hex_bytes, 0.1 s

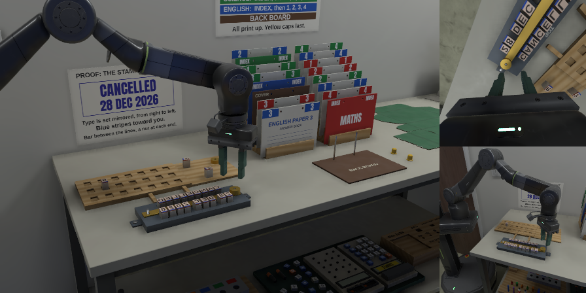R 31 428 938, 0 100 0, -91 0 41, 36. Base. Camera 1343, 0 36 93, 100 0 0

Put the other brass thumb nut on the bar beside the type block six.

77683D7F87FB8015EEAC9800800800
